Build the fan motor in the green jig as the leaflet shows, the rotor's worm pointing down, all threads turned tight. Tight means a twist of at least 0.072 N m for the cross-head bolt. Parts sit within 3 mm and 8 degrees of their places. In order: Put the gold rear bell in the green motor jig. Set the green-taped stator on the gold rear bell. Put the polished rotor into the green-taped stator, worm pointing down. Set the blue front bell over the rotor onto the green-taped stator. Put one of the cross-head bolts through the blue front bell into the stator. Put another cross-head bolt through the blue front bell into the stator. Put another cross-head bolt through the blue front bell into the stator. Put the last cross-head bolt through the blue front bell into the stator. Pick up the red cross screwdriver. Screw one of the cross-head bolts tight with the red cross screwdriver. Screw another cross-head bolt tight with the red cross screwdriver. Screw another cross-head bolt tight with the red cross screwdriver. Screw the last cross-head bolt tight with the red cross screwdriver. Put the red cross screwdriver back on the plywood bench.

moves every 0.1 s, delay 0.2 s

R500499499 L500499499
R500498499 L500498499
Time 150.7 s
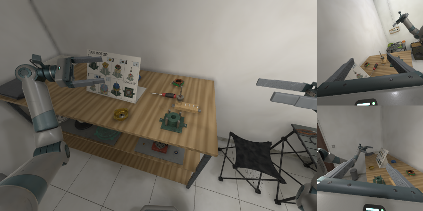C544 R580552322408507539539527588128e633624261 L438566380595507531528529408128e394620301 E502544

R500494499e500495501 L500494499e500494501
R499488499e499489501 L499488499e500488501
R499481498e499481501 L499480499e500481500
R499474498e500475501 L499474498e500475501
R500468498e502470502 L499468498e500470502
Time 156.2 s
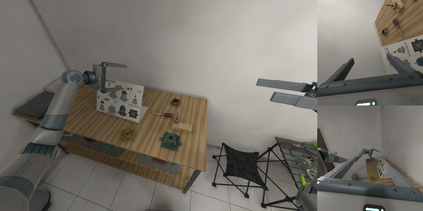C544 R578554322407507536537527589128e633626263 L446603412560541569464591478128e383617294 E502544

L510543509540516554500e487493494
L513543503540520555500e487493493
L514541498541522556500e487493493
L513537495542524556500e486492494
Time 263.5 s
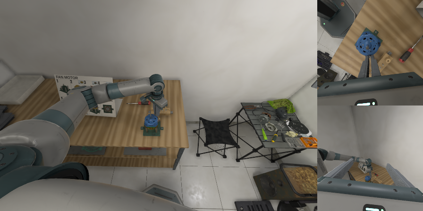C551 R596552298421507561560527575128e631624226 L494667362499600501432499573008e412601338 E516551

L498491499
L498487499
L499487499
L499490500
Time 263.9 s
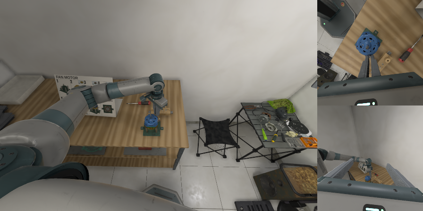C551 R596553298421507561560527575128e631624226 L494666362499600501432499573008e412601339 E516551

hold
hold
hold
hold
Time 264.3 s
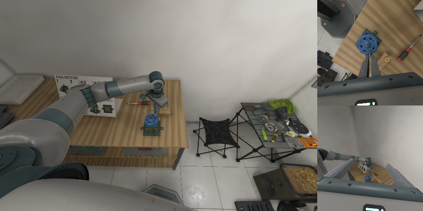C551 R596552298421507561560527575128e631624226 L494663363499600501432499573008e412599339 E516551

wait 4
L499500499
L500502498
L500504498
L500504498
L499504499
L499503499
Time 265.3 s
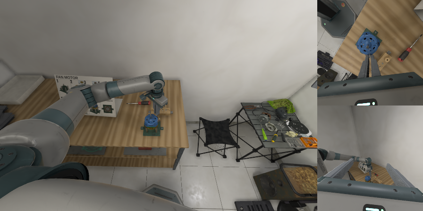C551 R596553298421507561560527575128e631624226 L494664362499600501432499573008e412600339 E516551

hold
L499502499
hold
hold
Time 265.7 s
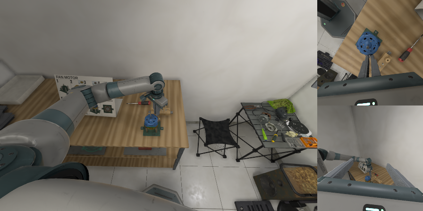C551 R596553298421507561560527575128e631624226 L494665362499600501432499573008e412600339 E516551

hold
L499500500
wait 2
L499500499
hold
L499501499
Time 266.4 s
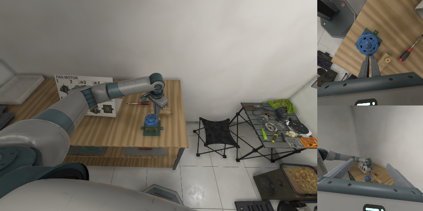C551 R596553298421507561560527575128e631624226 L494666363499600501432499573008e412601339 E516551

L499501499
L499502499
L499502499
L499503499501500499500
L498505499501500498500
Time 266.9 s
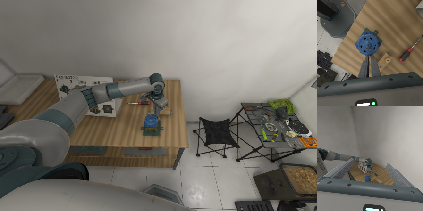C551 R596553298421507561560527575128e631624226 L494666362499600501432499573008e413601339 E516551

L498506499
L498506499501500498500
L498506499501500498500
L498506499
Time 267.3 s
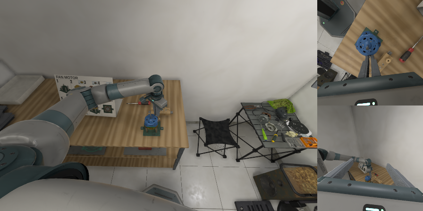C551 R596553298421507561560527575128e631624226 L494668362501600502432499573008e412602338 E516551

L499506499
L499506499
L499506498
L499506499
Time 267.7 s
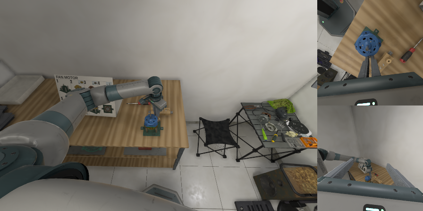C551 R596553298421507561560527575128e631624226 L494670362502600502432500573008e410603337 E516551

L499505499
hold
hold
L499499499
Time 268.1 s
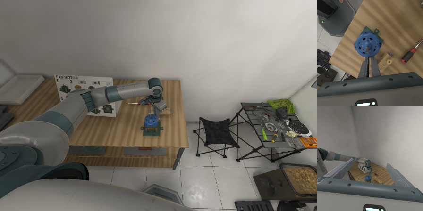C551 R596553298421507561560527575128e631624226 L494672362502600502432500573008e411604336 E516551

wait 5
L499499499500500500512
hold
hold
hold
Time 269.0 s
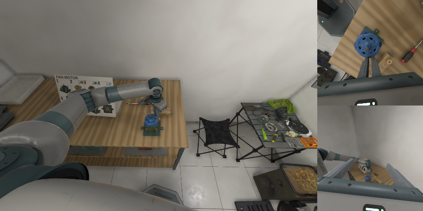C551 R596553298421507561560527575128e631624226 L494672362502600502432500573020e411604337 E516551

hold
L498494499
L498485499
L499473502500502500500
L499463506500506500500
L500470514500512500500
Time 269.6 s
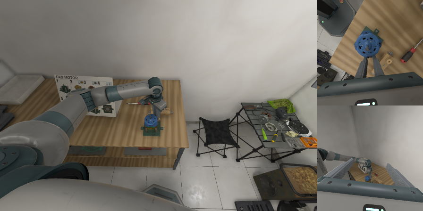C551 R596553298421507561560527575128e631624226 L494669362502600502432500573020e411602337 E516551

L501489521500518500500
L502511529499523501500
L502527536499525501500
L501532539499526501500
